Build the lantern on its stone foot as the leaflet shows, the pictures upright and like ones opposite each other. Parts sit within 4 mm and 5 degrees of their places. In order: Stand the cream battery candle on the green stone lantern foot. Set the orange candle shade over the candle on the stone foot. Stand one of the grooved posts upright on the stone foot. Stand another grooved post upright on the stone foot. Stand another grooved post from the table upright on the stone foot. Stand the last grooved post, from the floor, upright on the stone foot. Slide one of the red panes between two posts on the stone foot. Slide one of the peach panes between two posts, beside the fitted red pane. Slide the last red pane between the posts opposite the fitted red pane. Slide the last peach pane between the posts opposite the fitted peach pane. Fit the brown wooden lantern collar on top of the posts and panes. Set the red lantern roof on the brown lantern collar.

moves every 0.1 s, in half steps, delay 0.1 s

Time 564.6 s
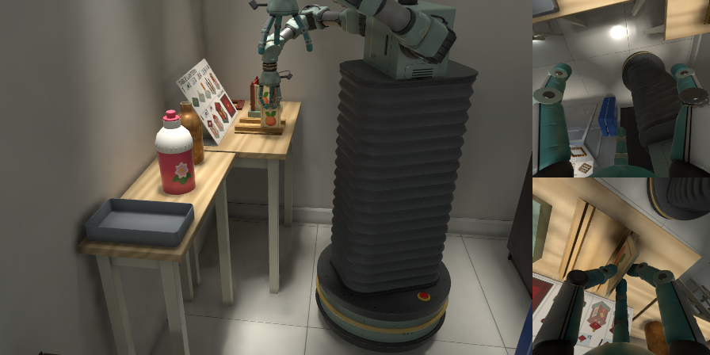C527 R506648718500600499484500401013t500486647i513508647m487508647e553566766 L515564599500600500481500598142t500582647i571459647m429459647e552518540

Rt500505500i496498500m505497500
Rt500499500i495497500m501499500
Rt500499499
Rt500499499i495496499
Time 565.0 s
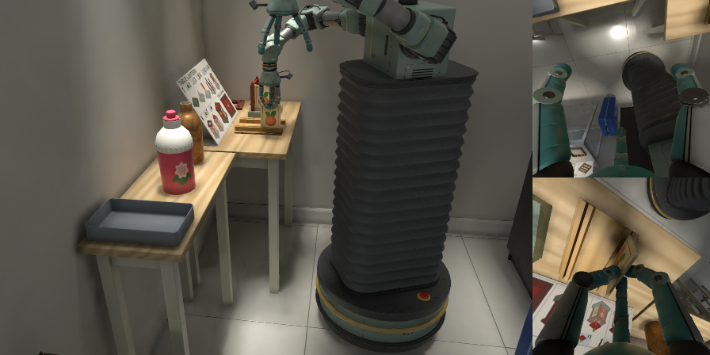C527 R506648718500600499484500401006t500489647i510506647m490506648e553566766 L515564599500600500481500598142t500582647i571459647m429459647e552518540

Rt500504499i497497498m505497498
Rt500510496i491494494m511494494
Rt500514494i486491490m516491490
Rt500514492i484490488m515490489
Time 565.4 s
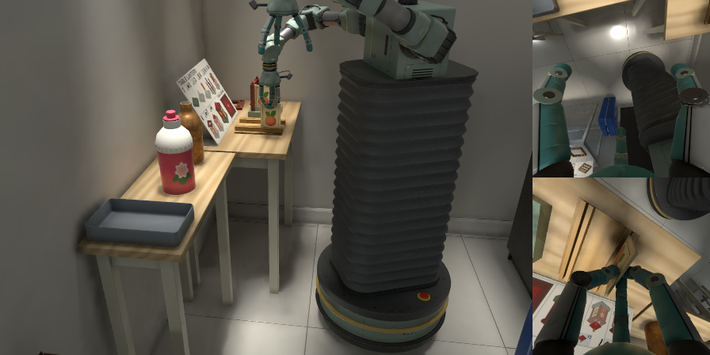C527 R506648718500600499484500401002t500488647i506504647m493505646e553566766 L515564599500600500481500598142t500582647i571459647m429459647e552518540

Rt500514493m514490490
Ri485490489m515491490
Ri486490490
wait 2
R502478498
R502456498
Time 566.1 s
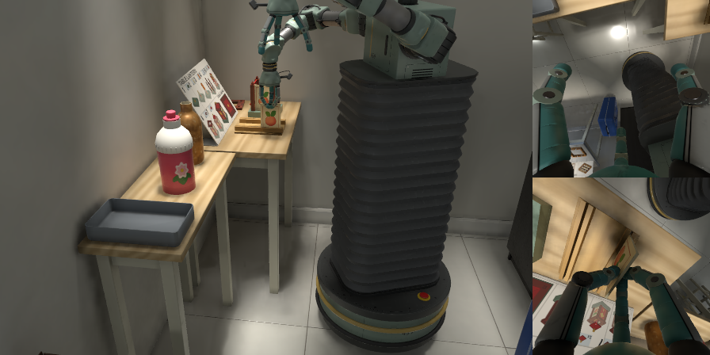C527 R506648718500600500484500401001t500490647i506504646m494505646e553566766 L515564599500600500481500598142t500582647i571459647m429459647e552518540

R502418498e506468506
R502388502
R503366518
R502362542
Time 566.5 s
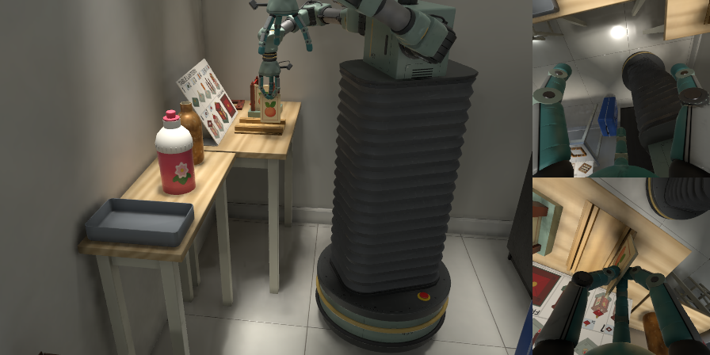C527 R506632719500600499484499401001t500490647i506504646m494505646e556560768 L515564599500600500481500598142t500582647i571459647m429459647e552518540

R500376578502500500500
R498398610502502500500
R498418634504502498500
R498430646
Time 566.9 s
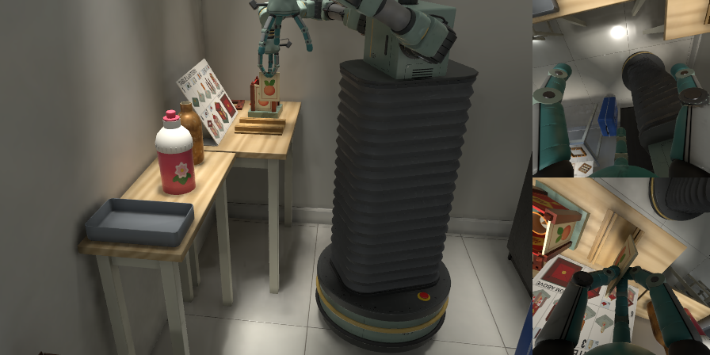C527 R505616732500600500484500401001t500490647i506504646m494505646e563557771 L515564599500600500481500598142t500582647i571459647m429459647e552518540

R498434648504502498500
R496436648
R496436648504502500500
R498436650504502500500
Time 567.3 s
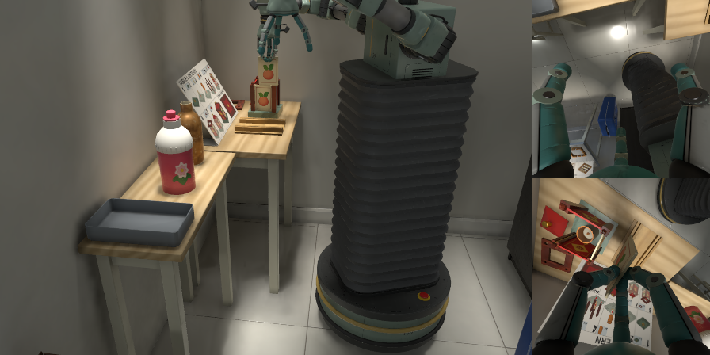C527 R504605756501600501483501401001t500490647i506504646m494505646e571557774 L515564599500600500481500598142t500582647i571459647m429459647e552518540

R497438652506502500500
R498446648
R497480634506502498500
R498520612506502498500
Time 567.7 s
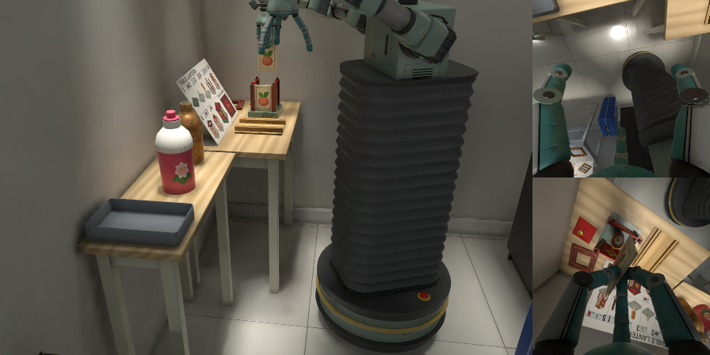C527 R504596781500600502482502402001t500490647i506504646m494505646e572556775 L515564599500600500481500598142t500582647i571459647m429459647e552518540

R500548572
R502556538
R501540512
hold
